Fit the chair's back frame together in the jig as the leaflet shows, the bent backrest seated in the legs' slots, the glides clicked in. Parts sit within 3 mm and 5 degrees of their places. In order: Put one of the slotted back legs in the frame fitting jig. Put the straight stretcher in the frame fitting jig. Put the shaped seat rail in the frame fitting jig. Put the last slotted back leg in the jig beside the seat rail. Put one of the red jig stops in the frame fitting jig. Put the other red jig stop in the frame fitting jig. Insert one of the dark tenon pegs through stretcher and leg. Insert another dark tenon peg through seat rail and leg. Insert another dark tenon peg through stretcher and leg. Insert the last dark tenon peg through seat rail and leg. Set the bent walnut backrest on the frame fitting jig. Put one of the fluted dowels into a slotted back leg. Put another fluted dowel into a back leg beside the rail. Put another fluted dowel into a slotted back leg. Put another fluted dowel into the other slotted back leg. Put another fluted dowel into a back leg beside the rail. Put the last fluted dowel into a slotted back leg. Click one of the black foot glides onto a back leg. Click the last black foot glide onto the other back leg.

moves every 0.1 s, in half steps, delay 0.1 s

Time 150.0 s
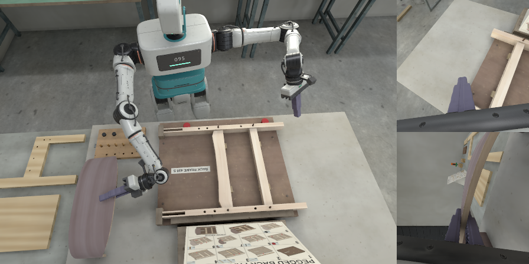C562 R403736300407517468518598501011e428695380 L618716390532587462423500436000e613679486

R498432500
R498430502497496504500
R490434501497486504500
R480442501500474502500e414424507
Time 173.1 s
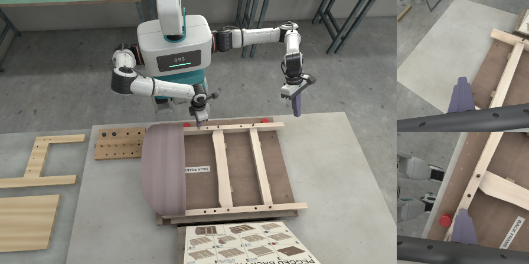C562 R504754399500600500532500405000e437655388 L618716390532587462423500436000e613680486

R496534501
R494530501
hold
hold
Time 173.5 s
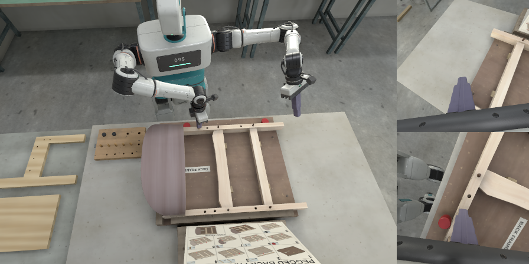C562 R504756399501600499532499405000e437656388 L618716391532587462423500436000e613680486

R496504501
R496478499500500500500
R488440496500498500500
R476410495498494500526
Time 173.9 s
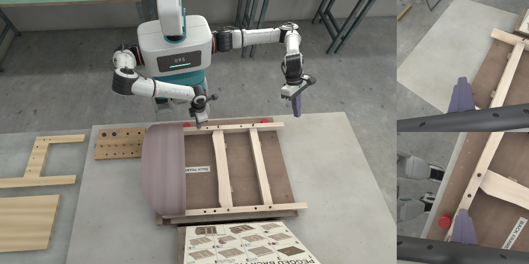C562 R504755399500600500532500405000e437655388 L618716390532587462423500436000e613680486

R455404492500488500500
R435408487500484500500
R419418483502480500500e405470514
R412426480502478502500
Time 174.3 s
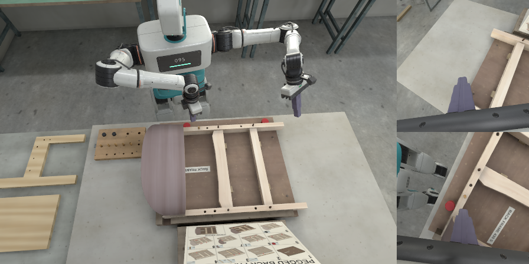C562 R495735397501600499540498408000e422647390 L618716390532587462423500436000e613680486

R404436479500476502500
R398446478500476502500
R392454478502474502500
R388464477501472504500e397520531
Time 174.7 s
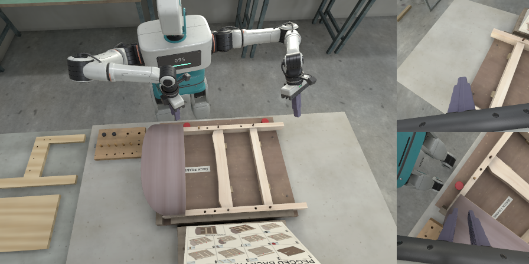C562 R474720393502600499555498416026e398645395 L618716390532587462423500436000e613680486

R386476477499472504500e400526537
R386488477500472502500e402540538
R384506475502472502500e406552540
R386522475501472504500e414558543
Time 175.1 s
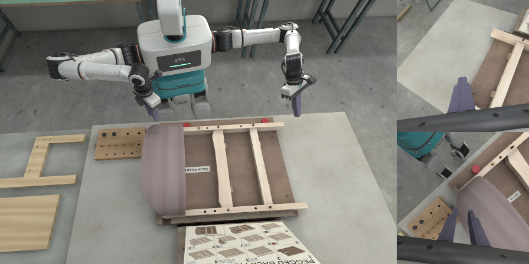C562 R450714388502600499571498430026e375652402 L618716390532587462423500436000e613680486

R394544478499474504500e426566543
R402564479500476502500e433568546
R416582481500480502500
R433594485500484502500
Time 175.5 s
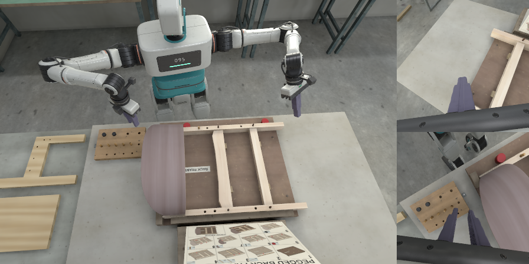C562 R427723383501600500584499445026e358666413 L618716390532587462423500436000e613680486

R451606489499488504500
R465610491500492502500
R476608495500494502500
R484598498
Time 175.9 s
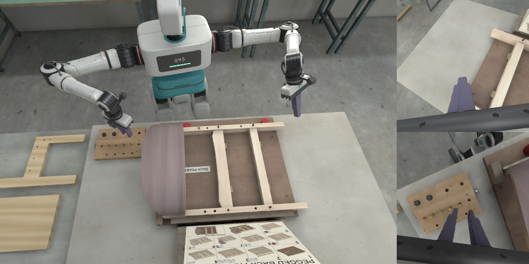C562 R415745381500600500589500454026e350678419 L618716390532587462423500436000e613680486

R490572499
R496546499
R498522500
hold
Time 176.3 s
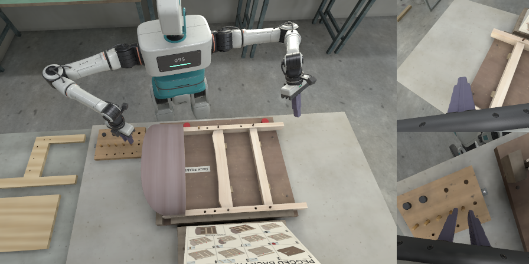C562 R413762380500600500589501455026e350683419 L618716390532587462423500436000e613680486

R500500500
hold
R500502500500498500500
R502518500e500496498
R502534500e503500492
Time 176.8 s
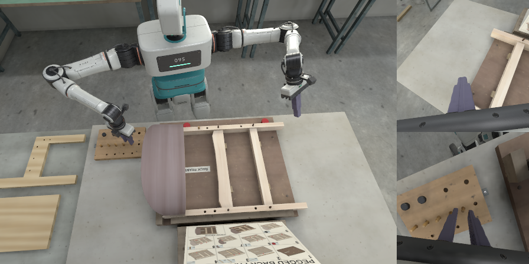C562 R413763380500600500590500456026e350683419 L618716390532587462423500436000e613680486

R502534498e503502492
R500528500500500498500e503502496
R500514500
R500504502
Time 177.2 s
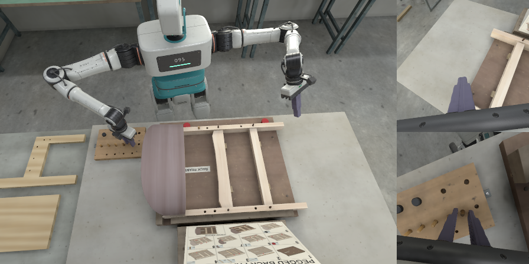C562 R413770380500600500590500456026e351683418 L618716390532587462423500436000e613680486

hold
R500500500500500500474
hold
hold
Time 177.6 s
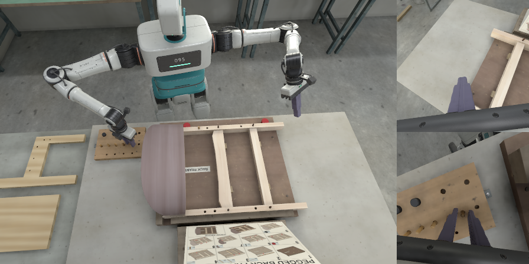C562 R413770380500600500590500456026e351683418 L618716390532587462423500436000e613680486

hold
hold
hold
R500478500
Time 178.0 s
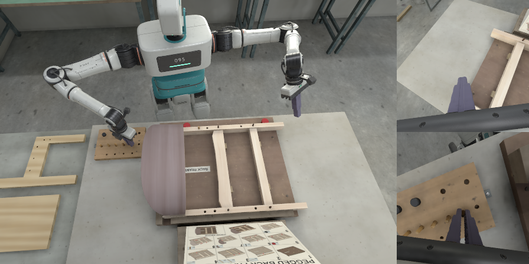C562 R413770380500600500590500456008e351683418 L618716390532587462423500436000e613680486

R502452500
R504424501
R510402501500498500500
R518388504
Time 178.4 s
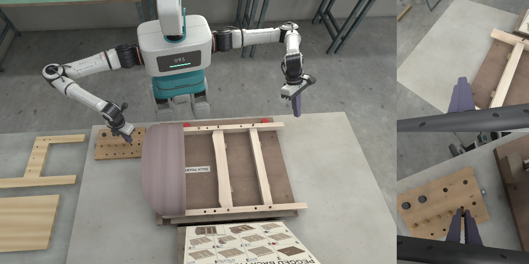C562 R413758380501600500590499456008e350682420 L618716390532587462423500436000e613680486

R526382505502496502500
R541384507502494502500e526446469
R557390512502492500500e537434463
R575402516500490500500e550430456
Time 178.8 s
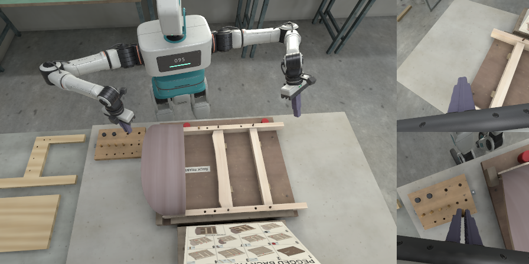C562 R421732382500600500591500459008e353674417 L618716390532587462423500436000e613680486

R590418518500486500500e563430450
R604438520502484498500e578432448
R614458521502484498500e587438449
R620478522500484498500e597448450
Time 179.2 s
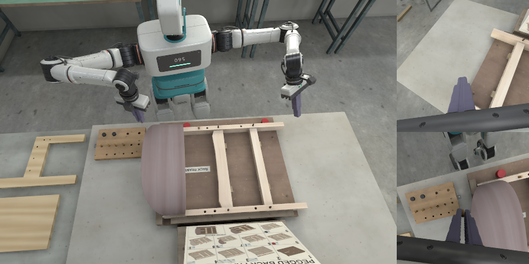C562 R444715386499600500596501471008e372655403 L618716390532587462423500436000e613680486

R622494522500482498500e605458453
R622510524500482498500e609472456
R622522524500482498500e612482462
R620534522500482498500e613492469
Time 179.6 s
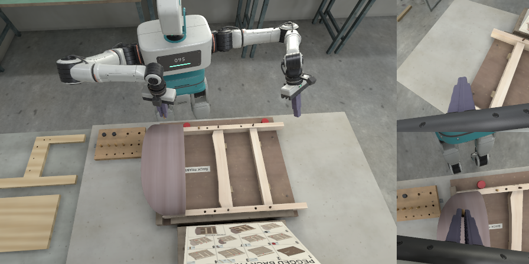C562 R468715391499600500598501482008e390648395 L618716390532587462423500436000e613680486

R616544519500484498500e613504473
R612554519499484496500e610514478
R609562518499484496500e607524484
R603572518500486498500e604534490
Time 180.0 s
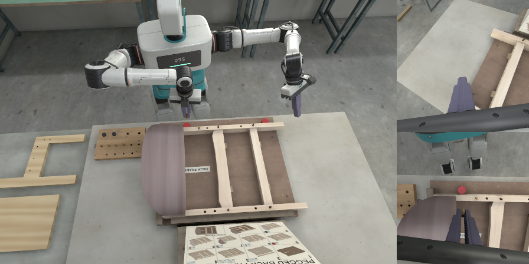C562 R493725396499600500600501495008e416648389 L618716390532587462423500436000e613680486

R595580515500486498500
R577588510498488498500
R559590508498492498500
R536574505498494498500
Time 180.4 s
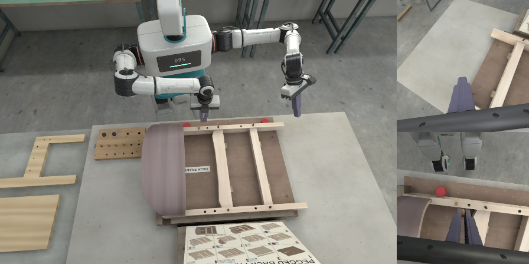C562 R512743400499600501600501504008e438657388 L618716390532587462423500436000e613680486

R518552500
R506528497
hold
hold
